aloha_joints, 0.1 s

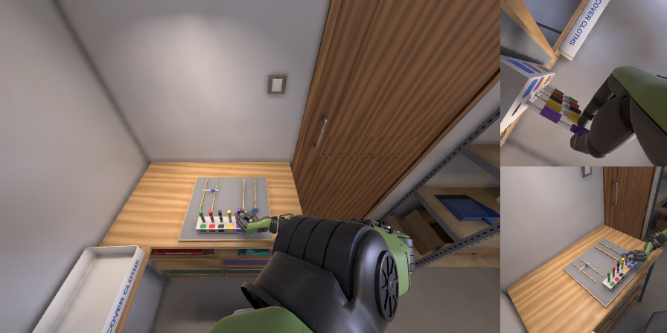R joints -38 42 96 39 -57, 368 -321 129, 99 -15 -4, 15 99 1, 4, tips 15 32 125, 16 59 126, 6 43 72, -10 41 64. Torso joints 800. Base. Head -51 44. Camera 102 -64 759, 45 -56 -69, -78 -63 0
[-0.672, 0.732, 1.682, 0.680, -0.987, 0.04, 0.015, 0.032, 0.125, 0.016, 0.059, 0.126, 0.006, 0.043, 0.072, -0.010, 0.041, 0.064, 0.800, 0.000, 0.000, 0.000, -0.888, 0.768]

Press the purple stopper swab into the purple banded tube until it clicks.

[-0.677, 0.734, 1.689, 0.679, -0.988, 0.01, 0.015, 0.035, 0.124, 0.016, 0.057, 0.125, 0.006, 0.043, 0.072, -0.010, 0.041, 0.064, 0.798, 0.000, 0.000, 0.000, -0.888, 0.768]
